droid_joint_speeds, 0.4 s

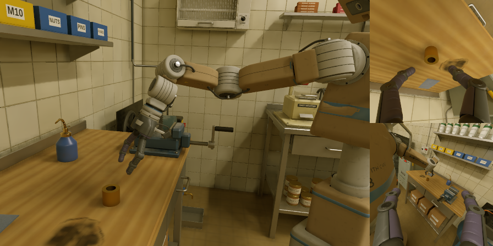R joints 37 67 -18 143 -34 23 168, 273 -104 1273, 9 99 -15, 97 -5 25, 126, tips 0 -74 146, 0 74 147. L joints 72 11 72 73 75 -22 -172, 352 697 996, 7 46 -88, -99 15 0, 70, tips 0 44 146, 0 -43 147. Torso joints 591. Camera -278 972 1296, 77 -59 -25, -60 -80 5

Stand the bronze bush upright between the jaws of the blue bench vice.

[0.01, 0.00, 0.00, 0.00, 0.00, 0.00, 0.00, 0.00, 0.000, 0.000, 0.000, 0.000, 0.000, 0.000, -0.05, 0.04, 0.04, -0.11, -0.10, -0.02, 0.09, 0.44, 0.000, 0.000, 0.000, 0.000, 0.000, 0.000, 0.000]
